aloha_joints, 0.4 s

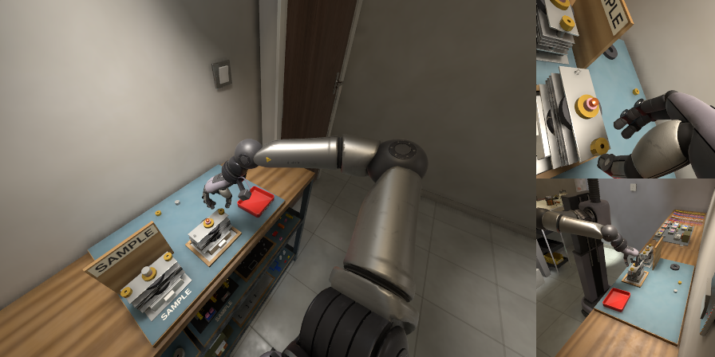R joints 150 67 28 112 118 43 163, 477 -210 147, 0 0 -100, 73 68 0, 29, tips 13 19 105, 20 60 105, 5 60 105, -8 34 56. Torso joints 764. Base. Camera 111 -60 583, 54 -51 -67, -69 -73 0
[2.622, 1.161, 0.481, 1.948, 2.055, 0.744, 2.843, 0.35, 0.013, 0.019, 0.105, 0.020, 0.060, 0.105, 0.005, 0.060, 0.105, -0.008, 0.034, 0.056, 0.764, 0.000, 0.000, 0.000]

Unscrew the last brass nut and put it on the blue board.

[2.579, 1.158, 0.468, 1.950, 2.043, 0.705, 2.835, 0.34, 0.013, 0.020, 0.105, 0.020, 0.059, 0.105, 0.005, 0.060, 0.105, -0.008, 0.034, 0.055, 0.764, 0.000, 0.000, 0.000]
